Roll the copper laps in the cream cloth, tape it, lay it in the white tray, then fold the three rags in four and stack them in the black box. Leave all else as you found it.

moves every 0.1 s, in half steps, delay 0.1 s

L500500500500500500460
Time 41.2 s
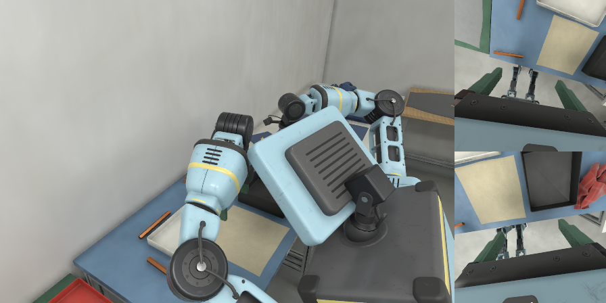C530 R551646473500600499549501587110e627596479 L504631403500600500549499587110e485611336

L499504498500502500460
L500508496500508500460e498496490
L498516490500516500460e494496481
L497526484500522500460e490498472
L496534480500528500500e488500468
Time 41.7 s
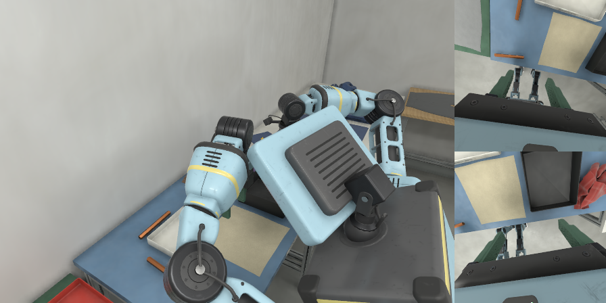C530 R551646473500600499549501587110e627596480 L503634401500600500556499583059e485611334

L495534478500532500500e488502466
L497534477499532498500e488502466
L497536477499532498500e487506471
L497536477500532500500
L495536478500532500500e485518476
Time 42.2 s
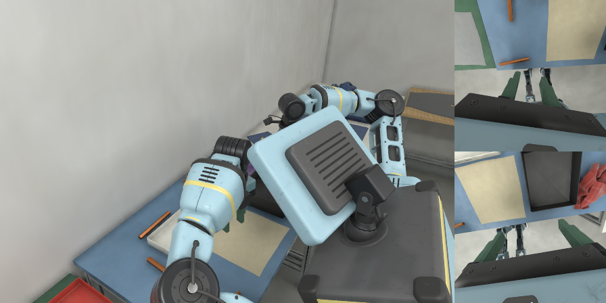C530 R551646473500600499549501587110e627596480 L503643395501600500578499563040e481612325

L496536480500532500500e491508473
L498536479500532500500e491508473
L497536477500530500500
L497536477500530500500
L497536477500532500500
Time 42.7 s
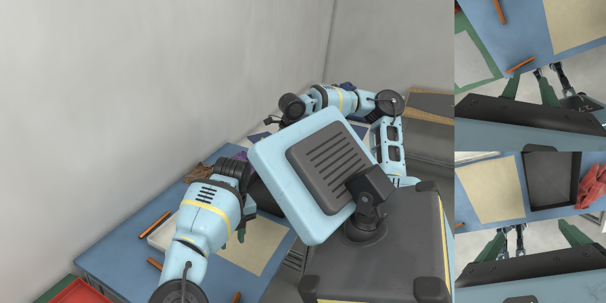C530 R551646473500600499549501587110e627596480 L502653389500600500593500537040e478616318

L495536478500532500500
L498536479500532500500
L498536479500532500500
L497536477497532499500
L495536478498532501500
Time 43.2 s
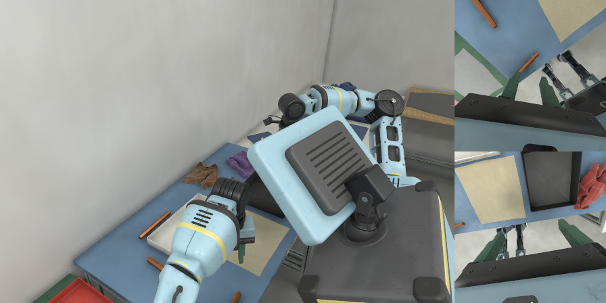C530 R551646473500600499549501587110e627596480 L501663383500600501600500507040e474624313

L496536480500532500500e492522477
L497534477500532500500
L497534477500532500500
L498536479500532500500
L496540480500530500500
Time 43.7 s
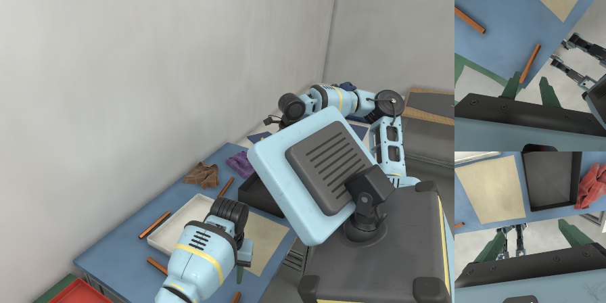C530 R551646473500600499549501587110e627596480 L500673377500600500597500476040e472631307

L497544482500526500500
L498552486500520500500
L501562491500512500500
L500558496e498528494
L501544497500502500500e499518498
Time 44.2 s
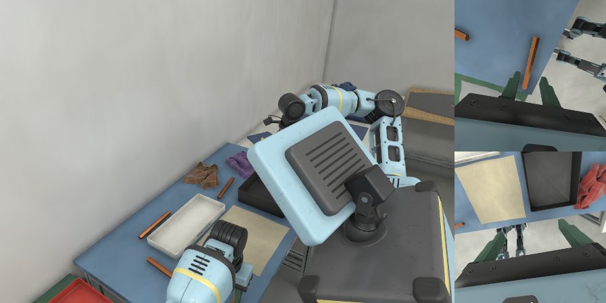C530 R551646473500600499549501587110e627596480 L499688373500600500591500458040e470640302

L502524499e500510500
hold
L498500501
hold
L500500500
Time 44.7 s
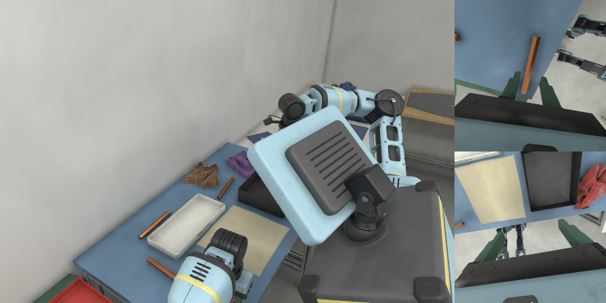C530 R551646473500600499549501587110e627596480 L499692373500600500591500458040e470643302

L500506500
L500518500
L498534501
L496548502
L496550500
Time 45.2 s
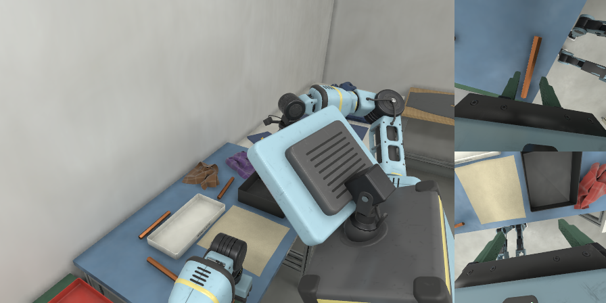C530 R551646473500600499549501587110e627596480 L499697373500600500591500458040e470645302

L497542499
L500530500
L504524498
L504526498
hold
